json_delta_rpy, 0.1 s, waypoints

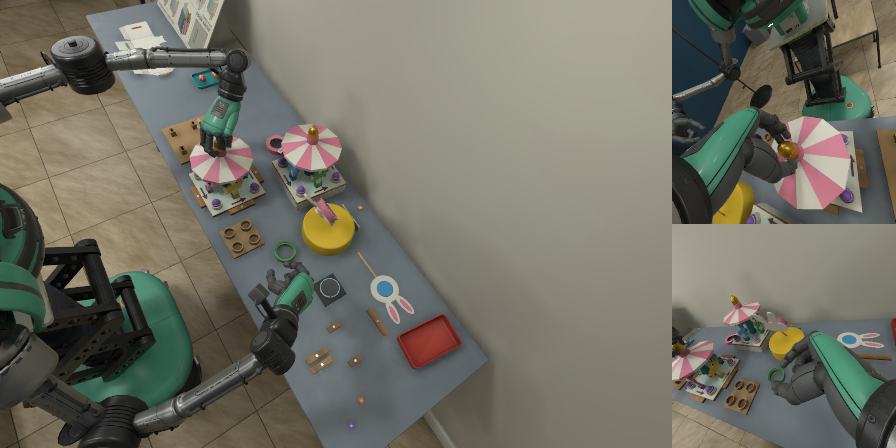R 519 -291 189, -2 80 -61, 100 2 -1, 12, tips 15 27 124, 15 66 125, 6 44 74, -10 40 66, -21 39 60. L 545 98 187, 0 1 -100, 84 54 0, 32, tips 15 -23 124, 23 -71 125, 6 -70 126, -10 -40 66, -21 -39 60. Base. Camera 374 -568 950, 36 36 -86, 84 -53 13

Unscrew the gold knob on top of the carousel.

{"right": {"position": {"x": -0.6, "y": 0.4, "z": 0.2}, "thumb": {"thumb_x": -0.2, "thumb_y": 0.2, "thumb_z": -0.6}, "index": {"index_x": -0.4, "index_y": 0.6, "index_z": 0.1}, "middle": {"middle_x": -0.1, "middle_y": -0.4, "middle_z": 0.3}, "ring": {"ring_x": 0.0, "ring_y": 0.0, "ring_z": 0.1}, "little": {"little_x": 0.2, "little_y": 0.0, "little_z": 0.1}}, "left": {"position": {"x": 0.1, "y": 0.7, "z": -0.2}, "rotation": {"roll": 0.0, "pitch": -0.2, "yaw": 7.9}, "grip": 0.08, "thumb": {"thumb_x": 0.0, "thumb_y": -4.2, "thumb_z": 0.1}, "index": {"index_x": 0.1, "index_y": 7.4, "index_z": 0.1}, "middle": {"middle_x": 0.0, "middle_y": 8.5, "middle_z": -0.4}, "ring": {"ring_x": -0.1, "ring_y": -0.3, "ring_z": -0.8}, "little": {"little_x": 0.2, "little_y": 0.1, "little_z": -0.5}}, "base": {"forward": 0.4, "left": -0.5, "turn_left": 0.0}}
